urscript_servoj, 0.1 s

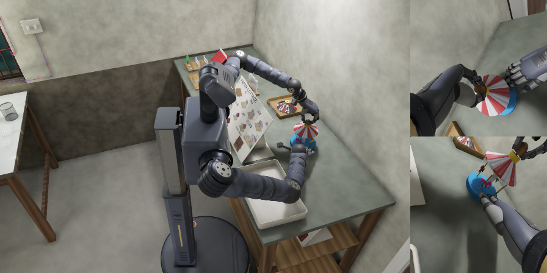R joints 61 -8 -91 62 -132 41 -158, 508 227 3, 3 4 -100, 53 85 5, 30, tips 55 104 74, 27 144 97, 4 154 102, -18 145 97, -40 123 85. L joints 110 71 -124 100 84 -37 14, 558 368 166, 0 1 -100, -95 31 0, 17, tips 16 -31 124, 24 -62 125, 6 -65 125, -10 -43 56, -22 -42 51. Torso joints 716. Base. Camera 64 -945 1273, -3 74 -68, 100 1 -3
servoj([1.0580, -0.1347, -1.5847, 1.0799, -2.2973, 0.7208, -2.7621]) # right
rq_move(176) # right
set_thumb([0.055, 0.104, 0.074]) # right
set_index([0.027, 0.144, 0.097]) # right
set_middle([0.004, 0.154, 0.102]) # right
set_ring([-0.018, 0.145, 0.097]) # right
set_little([-0.040, 0.123, 0.085]) # right
servoj([1.9156, 1.2332, -2.1722, 1.7479, 1.4735, -0.6537, 0.2524]) # left
rq_move(209) # left
set_thumb([0.016, -0.031, 0.124]) # left
set_index([0.024, -0.062, 0.125]) # left
set_middle([0.006, -0.065, 0.125]) # left
set_ring([-0.010, -0.043, 0.056]) # left
set_little([-0.022, -0.042, 0.051]) # left
set_torso([0.716])
set_base([0.000, 0.000, 0.0000])

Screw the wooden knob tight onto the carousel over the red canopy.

servoj([1.0632, -0.1561, -1.5912, 1.0365, -2.2450, 0.7494, -2.8014]) # right
rq_move(217) # right
set_middle([0.005, 0.139, 0.116]) # right
set_ring([-0.018, 0.144, 0.098]) # right
servoj([1.7540, 1.2286, -1.9800, 1.6094, 1.8416, -0.7202, -0.3487]) # left
rq_move(249) # left
set_thumb([0.016, -0.047, 0.119]) # left
set_index([0.023, -0.055, 0.123]) # left
set_middle([0.006, -0.059, 0.123]) # left
set_ring([-0.010, -0.043, 0.055]) # left
set_little([-0.021, -0.041, 0.051]) # left
set_torso([0.715])
set_base([0.000, 0.000, -0.0006])
